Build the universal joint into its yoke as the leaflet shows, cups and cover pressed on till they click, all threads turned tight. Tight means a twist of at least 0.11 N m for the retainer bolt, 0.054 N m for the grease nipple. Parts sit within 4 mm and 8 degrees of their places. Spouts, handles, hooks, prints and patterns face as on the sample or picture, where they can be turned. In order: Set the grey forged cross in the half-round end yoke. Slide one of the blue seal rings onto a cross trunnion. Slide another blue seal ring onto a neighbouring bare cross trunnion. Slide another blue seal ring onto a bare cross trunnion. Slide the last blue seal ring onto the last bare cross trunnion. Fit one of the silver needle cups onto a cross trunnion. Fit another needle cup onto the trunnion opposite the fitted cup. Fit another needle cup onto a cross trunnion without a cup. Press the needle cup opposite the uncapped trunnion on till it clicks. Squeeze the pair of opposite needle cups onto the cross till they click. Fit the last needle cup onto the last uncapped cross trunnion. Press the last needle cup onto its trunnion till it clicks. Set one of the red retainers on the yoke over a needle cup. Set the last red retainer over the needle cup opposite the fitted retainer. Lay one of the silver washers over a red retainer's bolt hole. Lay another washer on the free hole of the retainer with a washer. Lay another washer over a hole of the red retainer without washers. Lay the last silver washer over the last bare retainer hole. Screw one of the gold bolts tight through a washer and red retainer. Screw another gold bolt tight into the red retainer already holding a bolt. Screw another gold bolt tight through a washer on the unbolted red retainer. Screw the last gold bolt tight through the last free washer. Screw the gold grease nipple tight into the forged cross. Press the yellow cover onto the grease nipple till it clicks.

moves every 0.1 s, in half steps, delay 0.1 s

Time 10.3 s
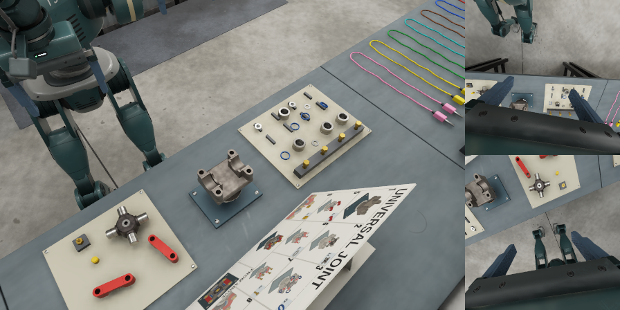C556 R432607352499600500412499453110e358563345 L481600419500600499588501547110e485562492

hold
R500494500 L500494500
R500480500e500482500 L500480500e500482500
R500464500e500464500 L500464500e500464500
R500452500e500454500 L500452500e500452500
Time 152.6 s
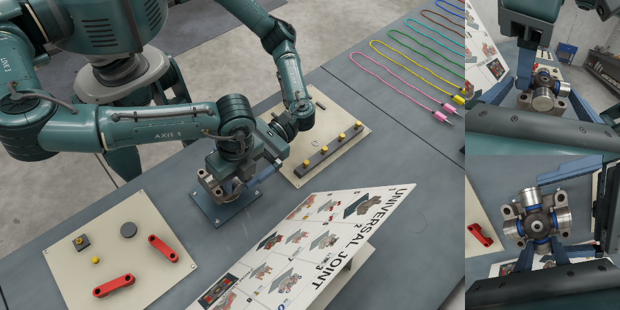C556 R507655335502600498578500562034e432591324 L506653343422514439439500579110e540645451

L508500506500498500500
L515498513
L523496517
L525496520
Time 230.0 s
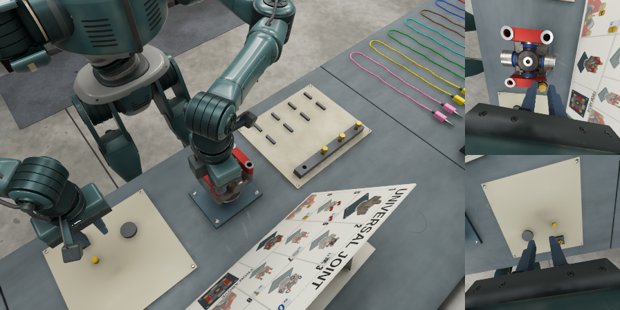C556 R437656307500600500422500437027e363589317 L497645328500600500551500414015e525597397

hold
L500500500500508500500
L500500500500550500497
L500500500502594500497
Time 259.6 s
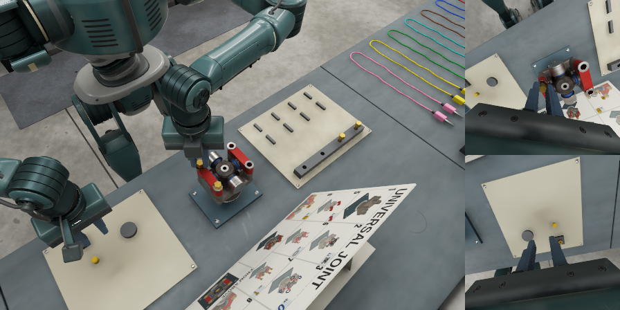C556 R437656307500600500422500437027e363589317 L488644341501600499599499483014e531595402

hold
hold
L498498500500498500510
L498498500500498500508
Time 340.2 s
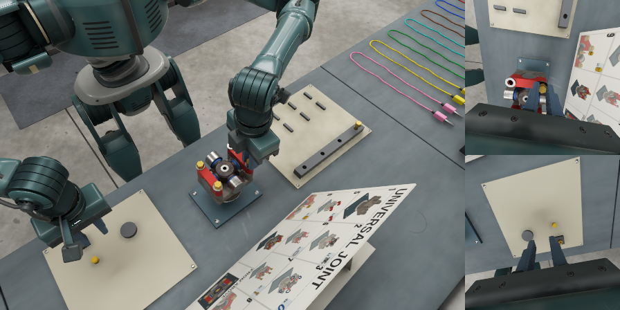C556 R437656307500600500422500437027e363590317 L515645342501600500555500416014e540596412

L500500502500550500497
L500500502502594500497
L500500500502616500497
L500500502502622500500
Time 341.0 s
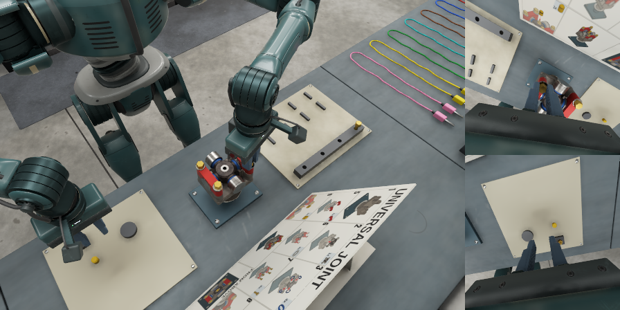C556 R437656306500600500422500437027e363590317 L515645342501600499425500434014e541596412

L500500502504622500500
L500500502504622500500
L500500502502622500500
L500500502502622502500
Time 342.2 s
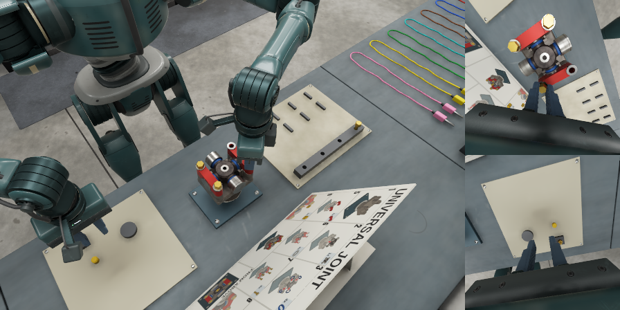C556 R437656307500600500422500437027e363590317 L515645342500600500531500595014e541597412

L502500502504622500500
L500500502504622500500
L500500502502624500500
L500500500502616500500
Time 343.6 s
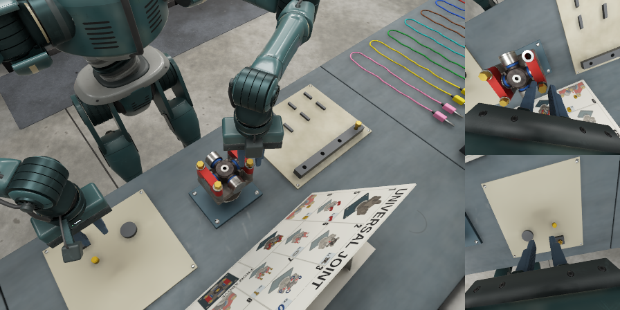C556 R437656307500600500422500437027e363590317 L515645342500600500599500510022e540597412

L500500500498384500500
L500500500498378498500
L500500500498378498500e500492500
L500500498498378500500
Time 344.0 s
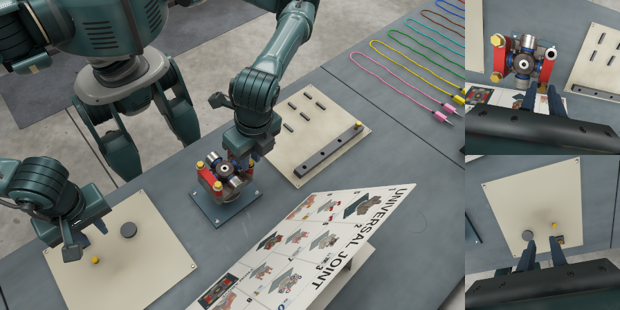C556 R437656307500600500422500437027e363589317 L515646342500600501561499579022e540596412

L500500500498378500500
L500502500498376500500
L500500500498378500500
L500500500498378500500
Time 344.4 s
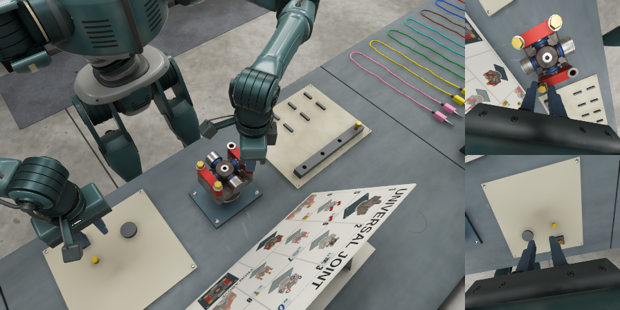C556 R437656307500600500422500437027e363589317 L515646342500600500478500598022e541596412

L500500500498378500500
L500500500498378498500
L500500500498378498500
L500500500498378500500
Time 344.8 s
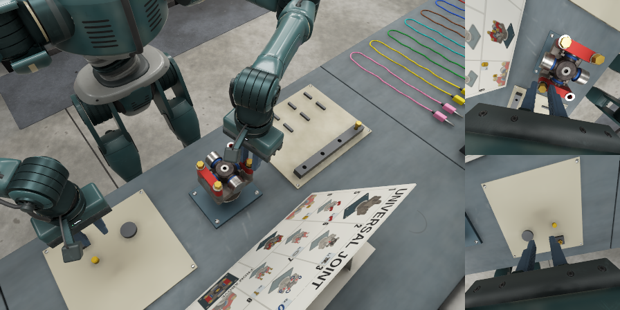C556 R437656307500600500422500437027e363589317 L515646342500600500411500546022e541596412

L500500500498378500500
L500500500498376500500
L500500500498376498500
L500500500498378498500
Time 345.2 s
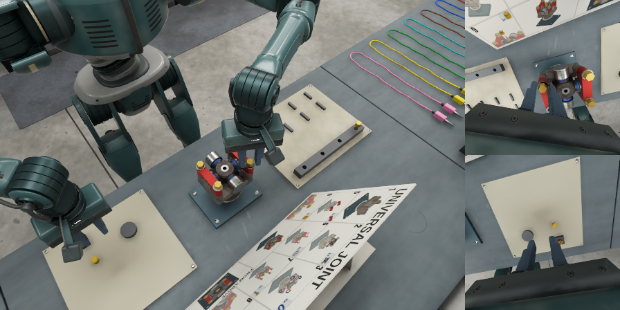C556 R437656307500600500422500437027e363589317 L515645342500600500408500462022e541596412

L500500500498378500500
L500500500498378500500
L500500500498378500500
L500500500498378500500
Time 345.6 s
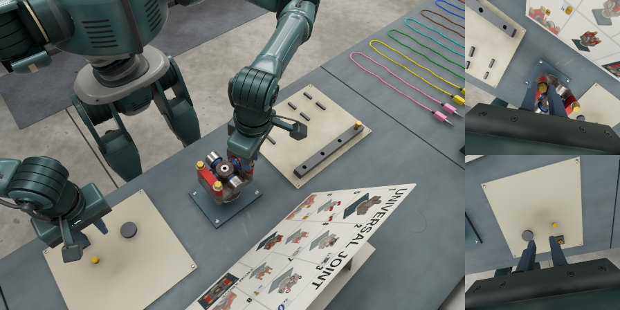C556 R437656307500600500422500437027e363589317 L515646342501600500470500405022e541597412

L500500500498378500500
L500500500500386500500e498496498
L500500500500426500500
L500500500500470500489
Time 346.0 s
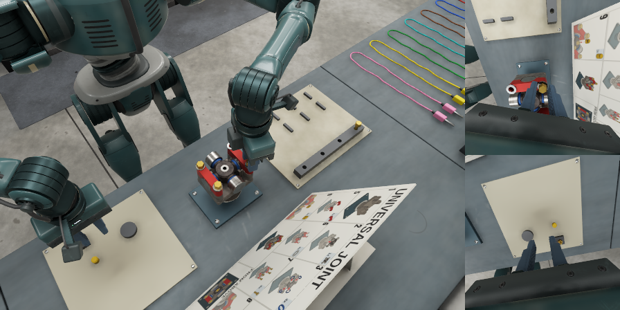C556 R437656307500600500422500437027e363589317 L515645342500600500549500413022e540596412

hold
hold
hold
L500500500500508500500
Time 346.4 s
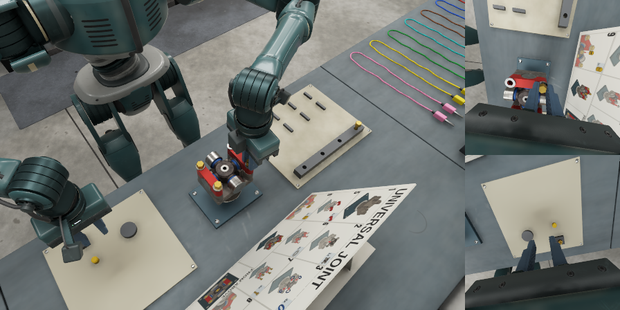C556 R437656307500600500422500437027e363589317 L515646342500600500554500416014e540596412

L500500500500548500497
L500500500502592500497
L500500500502618500497
L500500500502622500500
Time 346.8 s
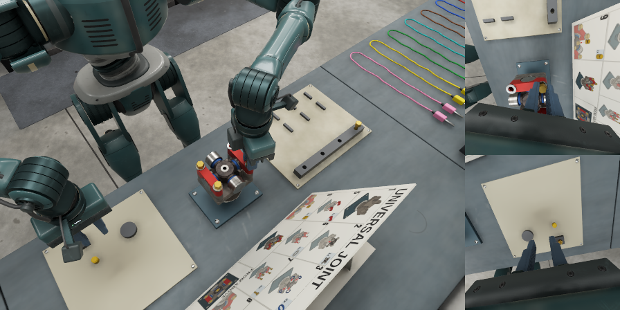C556 R437656307500600500422500437027e363589317 L515646342501600500514500401014e541596412

L500500500502622500500
L500500500502622500500
L500500500502622500500
L500500500504622500500
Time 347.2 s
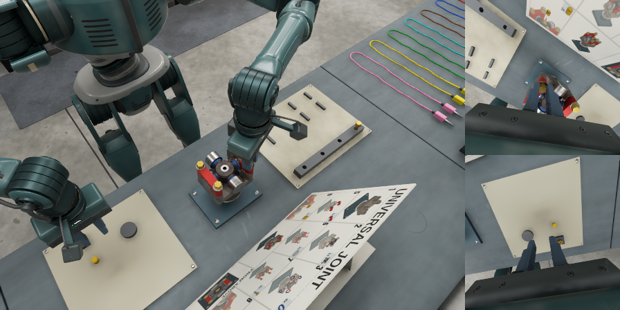C556 R437656307500600500422500437027e363589317 L515646342501600499433500426014e541596412

L500500502504622500500
L500500502502622500500
L500500502502624502500
L500500502504624502500
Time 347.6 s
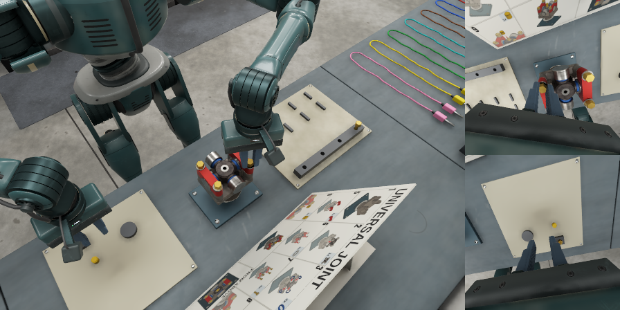C556 R437656306500600500422500437027e363589317 L515646342500600499400501503014e541596412

L500500502504622500500
L500500502502622500500
L500500502502622500500
L500500502502622500500
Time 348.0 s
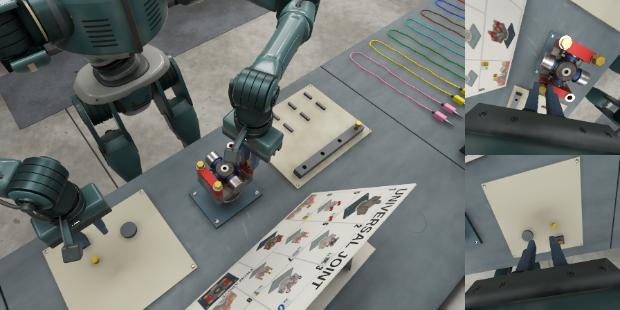C556 R437656307500600500422500437027e363589317 L515646342500600500439500579014e541596412

L500500502504622500500
L500500500504622500500
L500500500504622500500
L500500500502624502500
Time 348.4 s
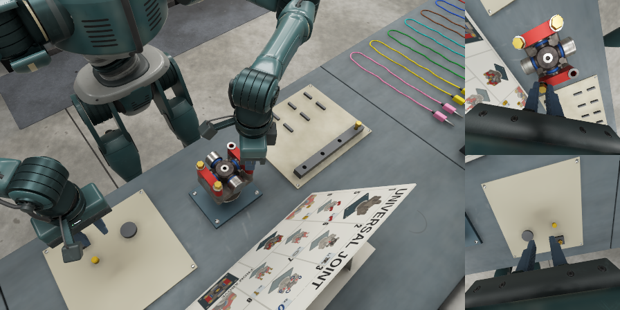C556 R437656307500600500422500437027e363589317 L515646342500600500521500598014e540596412

L500500500502624502500
L500500500502622500500
L500500500502622500500
L500500500502614500500
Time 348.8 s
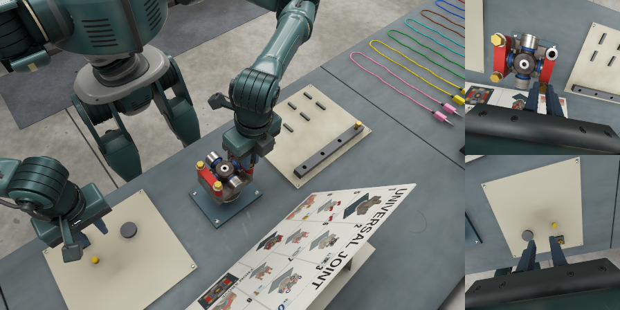C556 R437656307500600500422500437027e363589317 L515646342500600500588500547014e541596412

L500500500502574500500
L500500500502530500500
hold
hold
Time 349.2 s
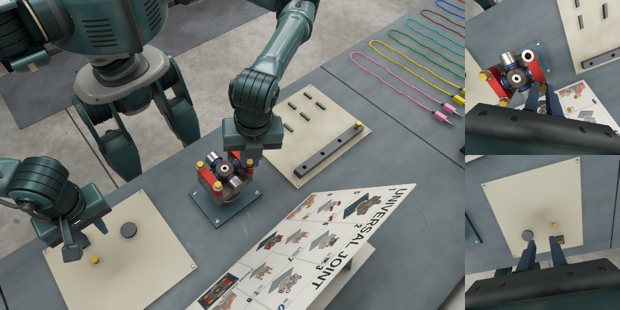C556 R437656307500600500422500437027e363589317 L515646342500600501600500505014e540596412

L500500500500500500510
L500500500500492500508
L500500500498452500500
L500500500498406498500
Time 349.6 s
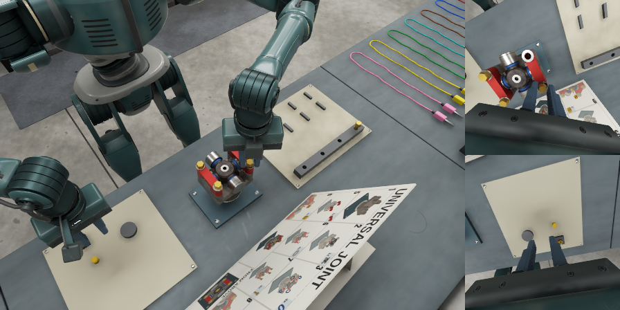C556 R437656307500600500422500437027e363589317 L515646342500600501600500510022e540596412

L500500500498382498500
L500500500498378500500
L500500500498378500500
L500500500498378500500
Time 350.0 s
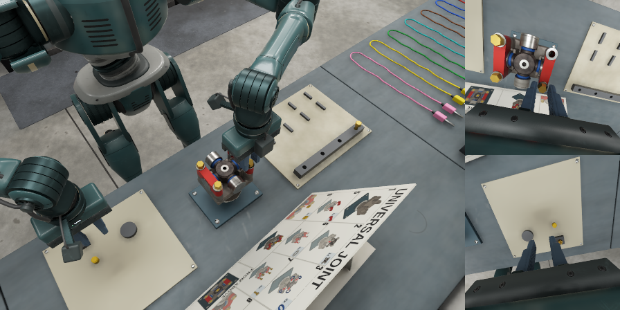C556 R437656307500600500422500437027e363589317 L515646342500600500561500579022e540596412

L500500500498378500500
L500500500498378500500
L500500500498378500500
L500500500498378500500
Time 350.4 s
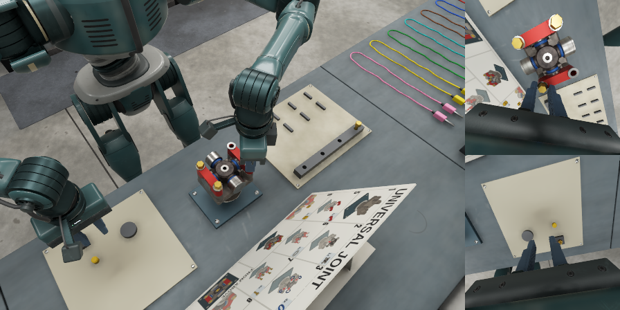C556 R437656307500600500422500437027e363589317 L515646342500600500478500598022e541597412

L500500500498378498500
L500500500498378498500
L500500500498378500500
L500500500498376500500e500494502
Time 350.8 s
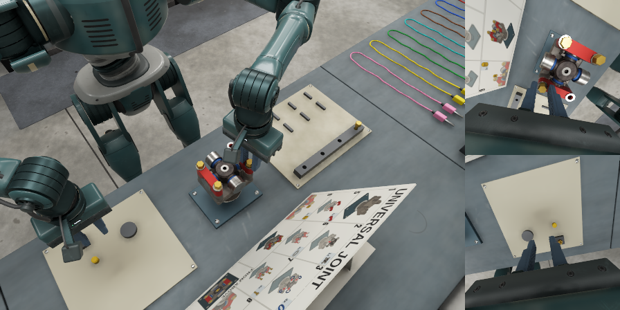C556 R437656307500600500422500437027e363589317 L515646342500600500411500546022e541597412

L500500500498376500500
L500500500498378500500
L500500500498378500500
L502500500498378498500
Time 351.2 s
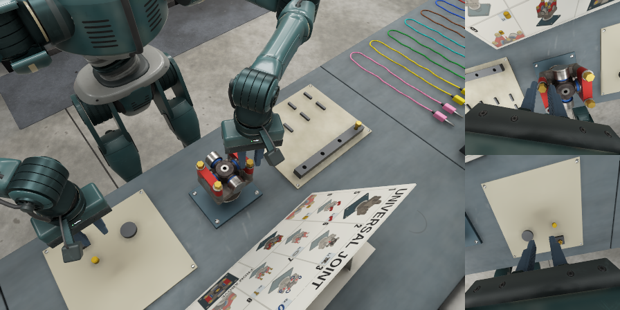C556 R437656307500600500422500437027e363589317 L515646342500600500408500462022e541596412

L500500500498378498500
L500500500498378500500
L500500500498378500500
L500500500498378500500
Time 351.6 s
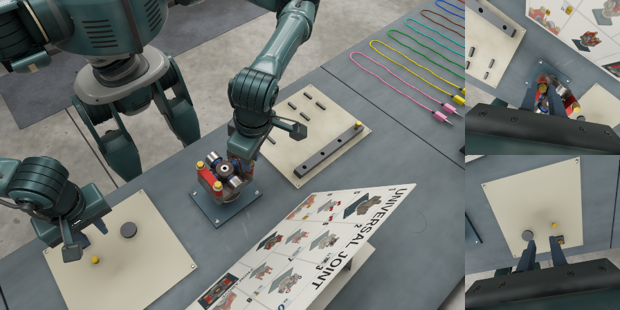C556 R437656307500600500422500437027e363589317 L515646342500600500470500405022e541596412

L500500500498378500500
L500500500498386500500
L500500500500426500500
L500500500500470500489
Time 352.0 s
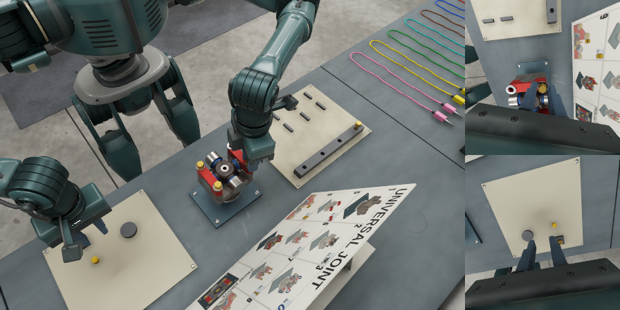C556 R437656307500600500422500437027e363589317 L515646342501600500549499413022e541597412

hold
L500500500500500500500
hold
L500500500500508500500
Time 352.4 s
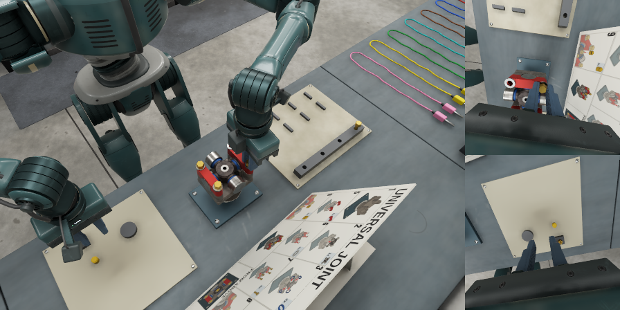C556 R437656307500600500422500437027e363589317 L515646342501600500554500416014e541597412

L500500500500546500497
L500500500502586500497
L500500500502610500497
L500500500502614500500
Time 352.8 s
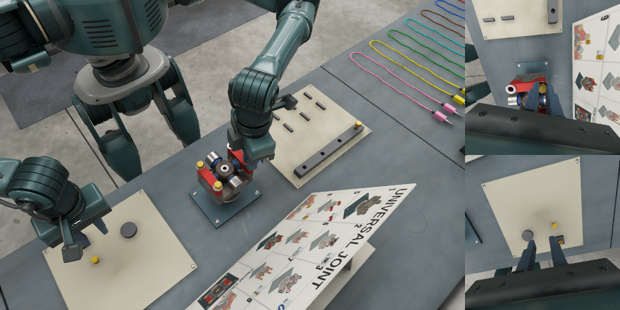C556 R437656307500600500422500437027e363589317 L515646342501600500517500401014e541597412

L500500500502614500500
L500500500502614500500
L500500500504614500500
L500500500504614500500
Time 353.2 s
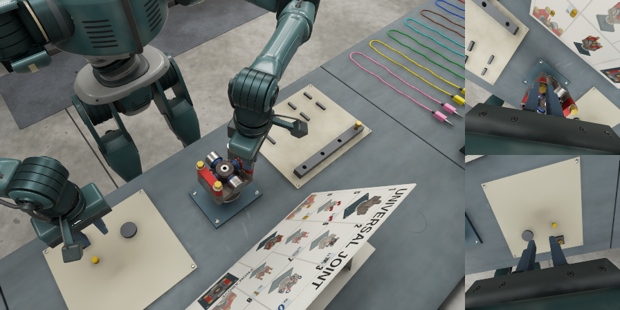C556 R437656307500600500422500437027e363589317 L515646342501600499440500420014e541597412

L500500500502614500500
L500500502502616502500
L500500502502616502500
L500500502502614500500
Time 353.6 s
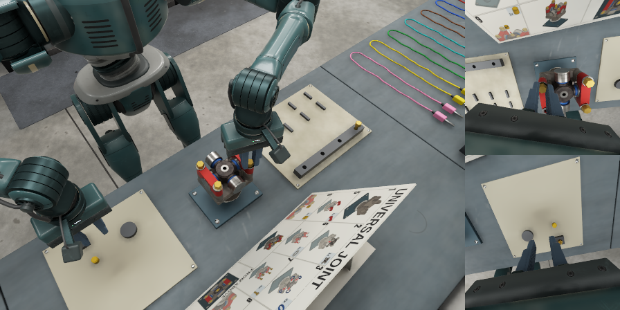C556 R437656307500600500422500437027e363589317 L515646342500600500401500490014e541597412

L500500502502614500500
L500500502502614500500
L500500502502614500500
L500500502504614500500
